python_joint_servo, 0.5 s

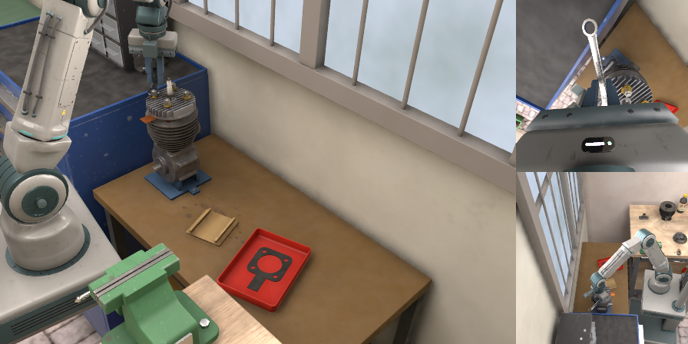R joints -2 23 40 101 -13 62 -6, 449 279 278, -3 3 -100, 79 -61 -4, 14. Torso joints 501. Base. Camera -45 -881 943, 45 64 -61, 82 -57 2
arm.servo_j([-0.043, 0.399, 0.700, 1.757, -0.231, 1.089, -0.097])
arm.gripper.move(0.014)
torso.move(0.501)
base.move(0.000, 0.000, 0.000)

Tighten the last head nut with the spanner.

arm.servo_j([-0.027, 0.391, 0.662, 1.755, -0.249, 1.084, -0.050])
arm.gripper.move(0.000)
base.move(0.000, 0.000, 0.001)
